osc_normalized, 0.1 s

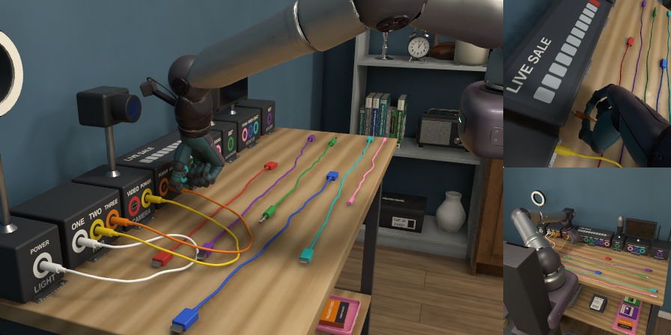R 634 179 832, 22 34 -91, -12 -92 -37, 0, tips 17 34 107, 20 54 109, 7 45 63, -10 44 55, -22 42 50. Base. Camera 184 998 1196, 33 -89 -32, -94 -35 0

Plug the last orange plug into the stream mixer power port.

[0.010, 0.000, 0.000, 0.000, 0.000, 0.000, 1.00, 0.000, 0.000, 0.000, 0.000, 0.000, 0.000, 0.000, 0.000, 0.000, 0.000, 0.000, 0.000, 0.000, 0.000, 0.000, 0.000, 0.000, 0.000]
